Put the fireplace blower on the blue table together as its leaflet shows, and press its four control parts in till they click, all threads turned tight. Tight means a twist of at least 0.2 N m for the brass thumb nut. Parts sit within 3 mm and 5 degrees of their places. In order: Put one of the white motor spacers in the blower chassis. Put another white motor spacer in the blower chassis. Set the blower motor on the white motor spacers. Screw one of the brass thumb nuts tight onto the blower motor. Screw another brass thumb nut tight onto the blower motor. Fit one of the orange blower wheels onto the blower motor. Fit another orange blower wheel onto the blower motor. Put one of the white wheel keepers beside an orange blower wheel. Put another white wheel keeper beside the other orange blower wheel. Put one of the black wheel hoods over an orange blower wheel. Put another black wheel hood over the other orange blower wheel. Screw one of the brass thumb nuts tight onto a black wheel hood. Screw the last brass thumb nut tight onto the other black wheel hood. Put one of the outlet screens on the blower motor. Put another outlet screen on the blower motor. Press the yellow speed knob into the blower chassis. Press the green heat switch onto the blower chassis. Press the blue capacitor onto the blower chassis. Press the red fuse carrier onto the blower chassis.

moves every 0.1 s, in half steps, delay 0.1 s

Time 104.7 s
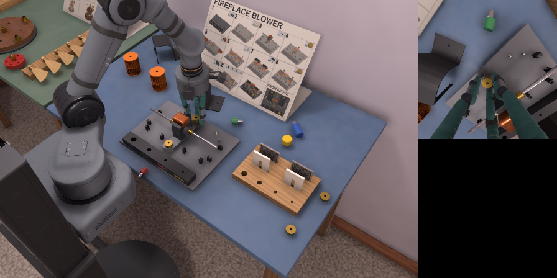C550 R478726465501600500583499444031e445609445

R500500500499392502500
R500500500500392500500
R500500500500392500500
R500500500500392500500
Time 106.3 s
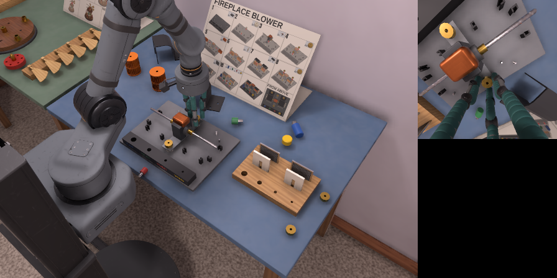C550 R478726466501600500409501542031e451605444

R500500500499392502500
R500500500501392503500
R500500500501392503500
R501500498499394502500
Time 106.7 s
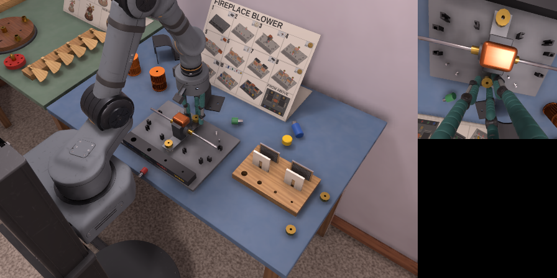C550 R478726466501600500408500461031e453604443

R500500500500394500500
R500500500500396500490e503498497
R500500500500428500500
hold
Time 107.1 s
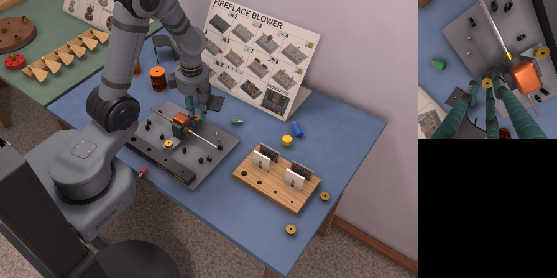C550 R478726465501600500461500408028e455604442

R500500500500496500500
hold
R500500500500500500493
R500500500500504500504
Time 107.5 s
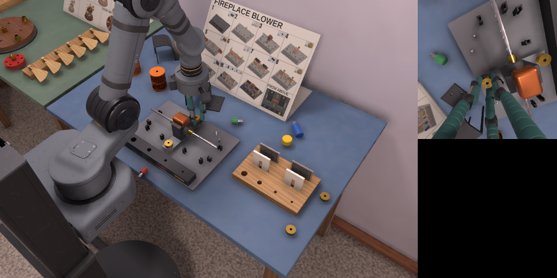C550 R478726465501600500467500406025e455604442

R499500502500540500500
R499500502500586500500
R499500502500608500500
R500500500500614500500
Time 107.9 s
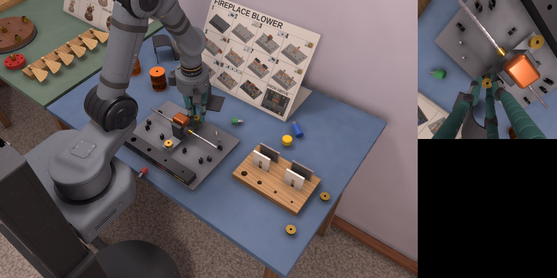C550 R478726465501600499431500428025e455604443

R500500500501616498500
R502500501501614498500
R502500501501614498500
R502500501501614498500
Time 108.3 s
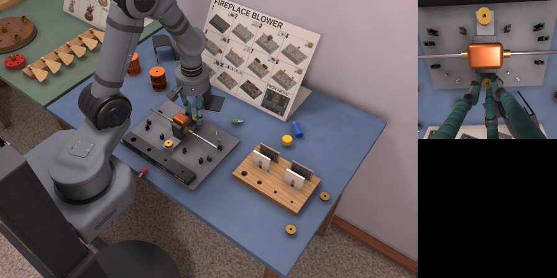C550 R478726465500600499400500507025e453605444

R502500501501614498500
R502500501501614498500
R502500501501614498500
R502500501501614498500
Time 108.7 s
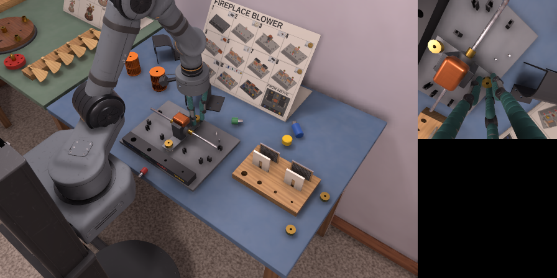C550 R478726465500600500442500581025e451606444

R502500501501614498500
R500500500499614497500
R500500500499614497500e483510504
R501502498501614498500
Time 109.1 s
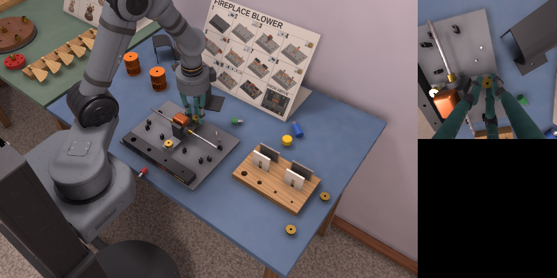C550 R478726466500600500514500599025e449607445

R501502498501614498500
R501502498498614499500
R500502500498614499500
R500502500500616500500
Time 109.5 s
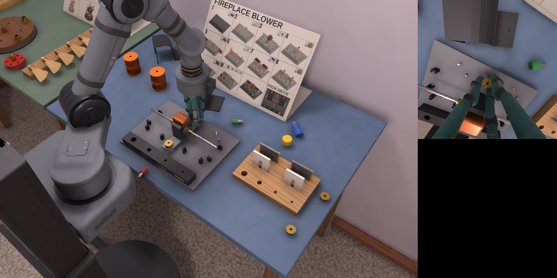C550 R478726466500600500590500543025e447608445

R500502500500614500500
R500502500498614499500
R500502500498614499500
R500502500501612498500
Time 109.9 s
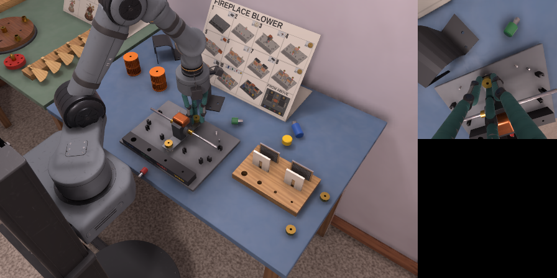C550 R478726466500600500591500458025e445609445

R500502500501576498500
R500502500500528500500
hold
hold
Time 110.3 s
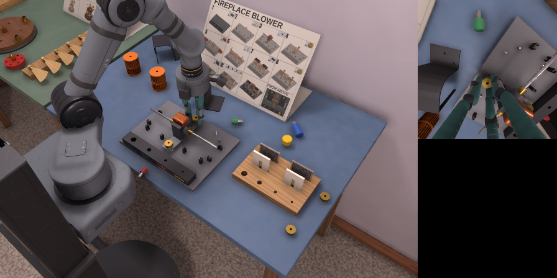C550 R478726465501600500564500423025e444610444

R500502500500500500510
R500502500500500500506
hold
hold
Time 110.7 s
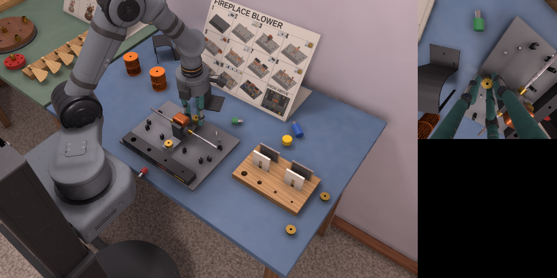C550 R478726465501600500563500423031e444610445

R500498500500482500500
R500500500500438500500
R500500500500400500500
R500500500499388502500
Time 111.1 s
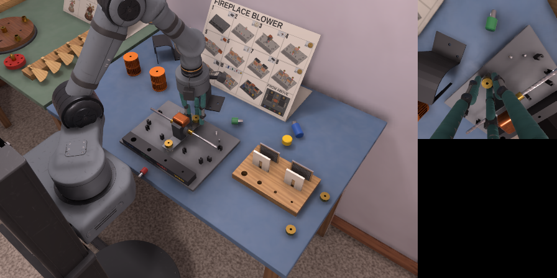C550 R478726465501600500584500446031e445610445

R500500500499388502500
R500500500500386500500
R500500500500386500500
R500500500500388500500
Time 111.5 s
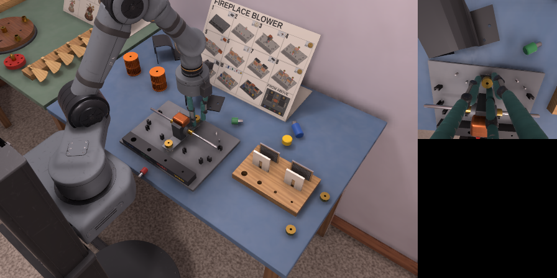C550 R478726465501600500595499530031e446609445

R500500500501388503500
R500500500501386503500
R500500500500386500500
R498500499500388500500
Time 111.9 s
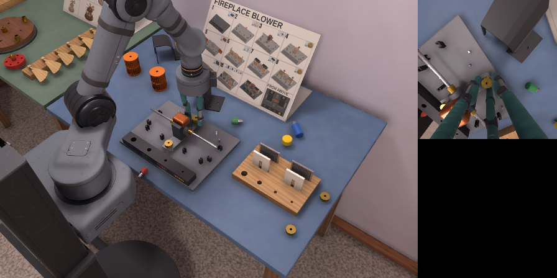C550 R478726465501600500539500592031e448607445

R500500500499388502500e504498500
R502500501499388502500
R500500500501386503500
R500500500501386503500
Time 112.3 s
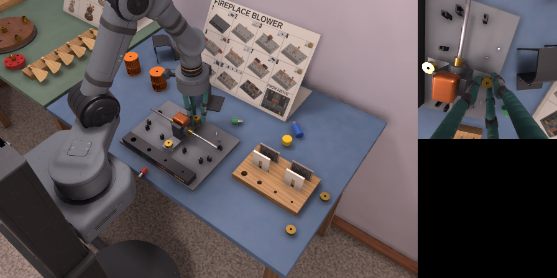C550 R478726466501600499455501590031e449607445

R500500500500388500500
R500500500500388500500
R500500500499386502500
R500500500499386502500
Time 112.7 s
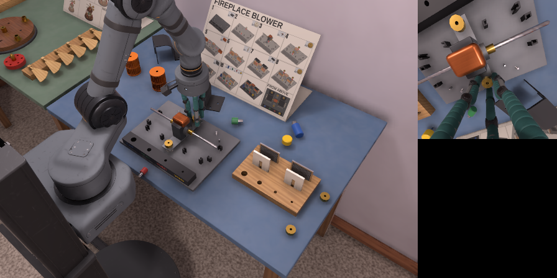C550 R478726465501600499403501524031e451605444

R500500500499388502500
R500500500501388503500
R500500500501388503500
R500500500500388500500
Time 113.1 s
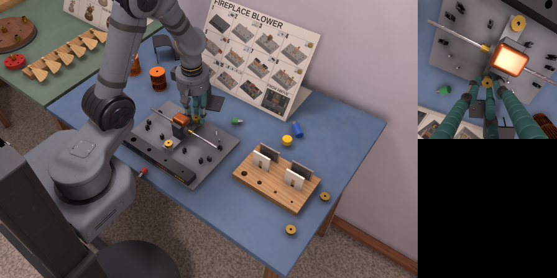C550 R478726466500600500419500442031e454605443

R500500500500404500487
R500500500500448500500
hold
hold
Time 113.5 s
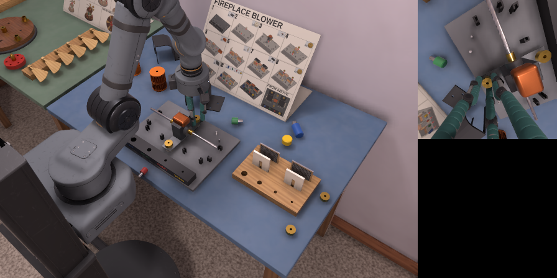C550 R478726466501600499462500407026e456604442

hold
hold
R502500501500520500500
R502500501500564500490
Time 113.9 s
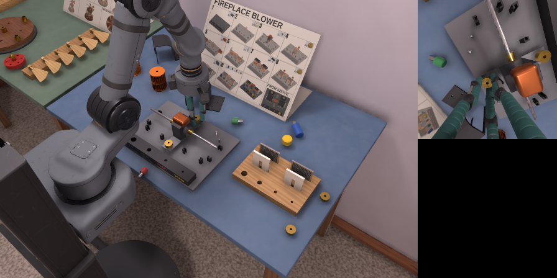C550 R478726465501600500462500408025e456604442

R502500501500600500500
R502500501500614500500e484504506
R500500500501616498500
R500500500501614498500
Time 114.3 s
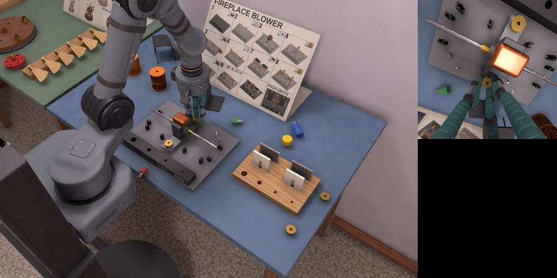C550 R478726466500600499408500460024e454605443

R501500498500614500500
R501500498500616500500
R501500498501616498500
R500500500501616498500
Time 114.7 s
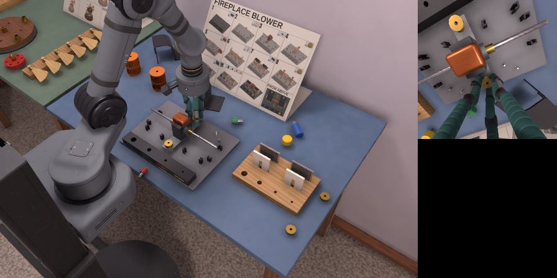C550 R478726466500600500411500545024e452606444

R500500500501616498500
R500500500501616498500
R500500500499614497500
R500500500499614497500
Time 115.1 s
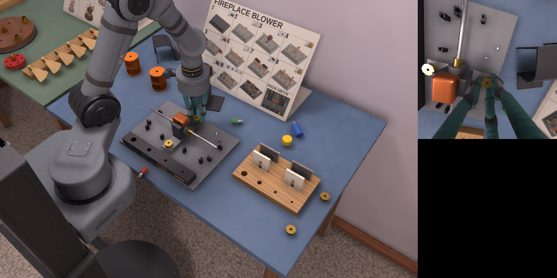C550 R478726466500600500479500598024e450607445

R500500500501616498500
R500500500501616498500
R500500500501614498500
R500500500499614497500
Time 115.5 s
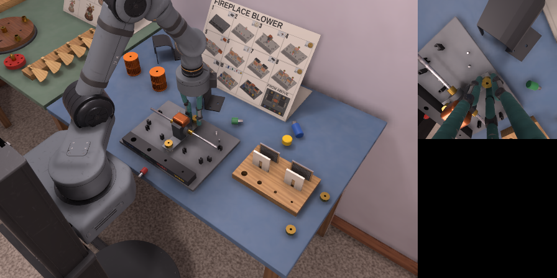C550 R478726465500600500562500579024e448608445

R500500500498616499500
R500502500500616500500
R500502500501606498500
R500502500499584497500
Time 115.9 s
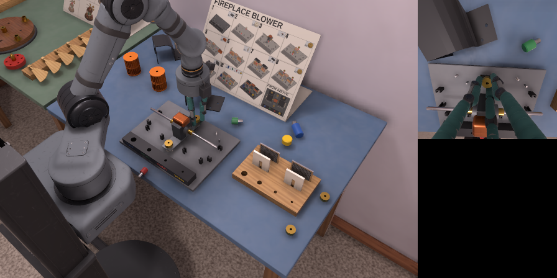C550 R478726465500600500600500504024e447609445

R500502500498566499500
R500502500500562500500
R500502500500552500500
R500502500500530500500
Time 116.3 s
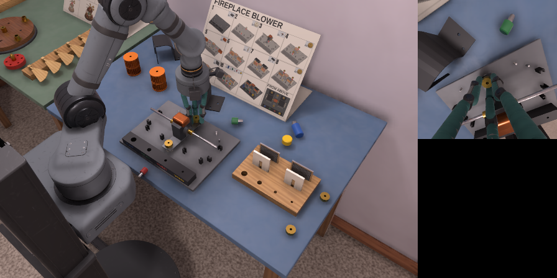C550 R478726465500600500590500457025e445609445

hold
R502502501
hold
R502500501500502500510
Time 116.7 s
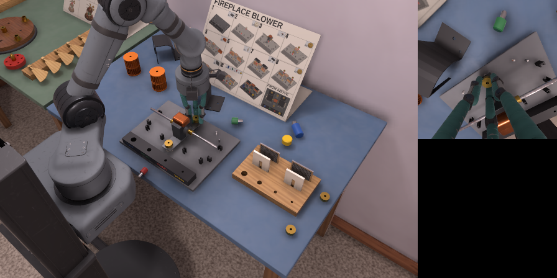C550 R478726465500600500586500450024e445610445

R502500501500502500506
hold
R500498500
hold
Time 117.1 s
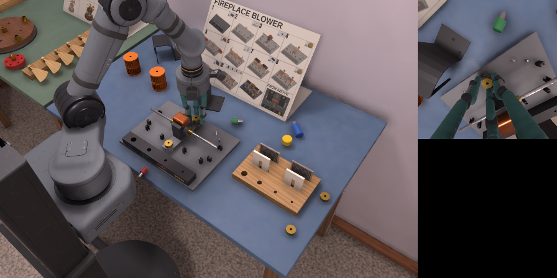C550 R478726465500600500586500449031e445610445

R500500500
hold
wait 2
R500478500
R500454500
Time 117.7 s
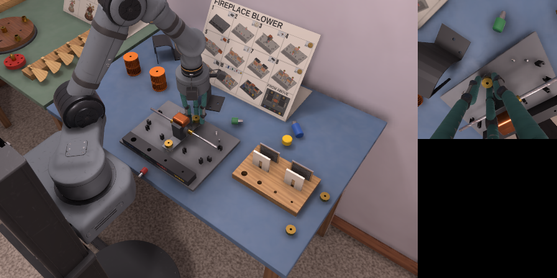C550 R478726465500600500586500449031e445610445

R500438500
R498432506499498502500
R488432528501488507500
R480440552502478516540
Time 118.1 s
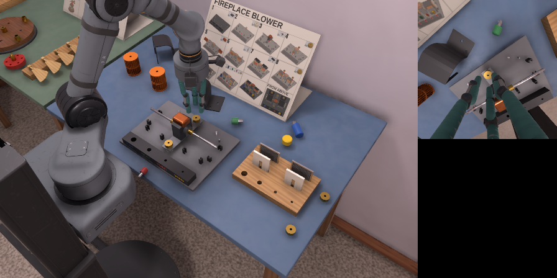C550 R478712467500600500587500450031e440604441

R472458571507462529540
R469476578514446539540
R469486574521440542540
R470488566525442543540
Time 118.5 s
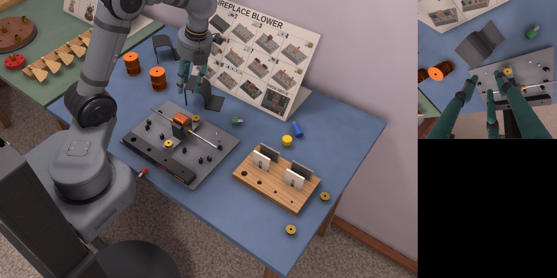C550 R472703481478597503596523481052e446606445

R472490562530444541532
R472492560537444542500
R470494561541448541500
R472496562545452538500
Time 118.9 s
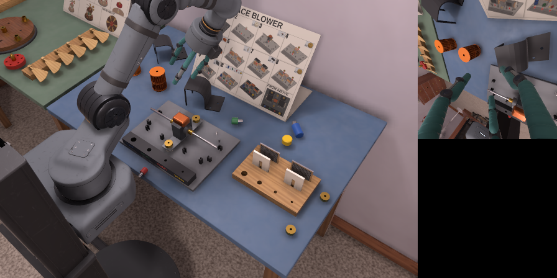C550 R465701495447585507582549529087e462615453

R468500565549454538500
R465506568551458539500
R458522569549468534500
R456538564540476528500
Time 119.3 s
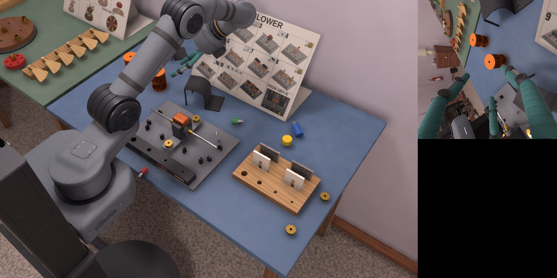C550 R458701509423563510550550570088e477631461

R460540544525488517500
R474536521512498507500
R489520506
hold
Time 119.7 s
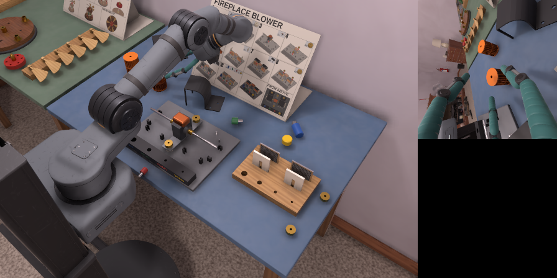C550 R451708517416553511538543582088e479645468

R500502500501500498500
hold
hold
R500500500
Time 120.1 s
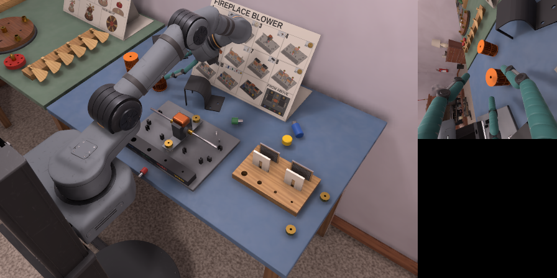C550 R451709517416553512539542582088e479645468

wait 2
R487512501
R473526502
R466532503
R466534503
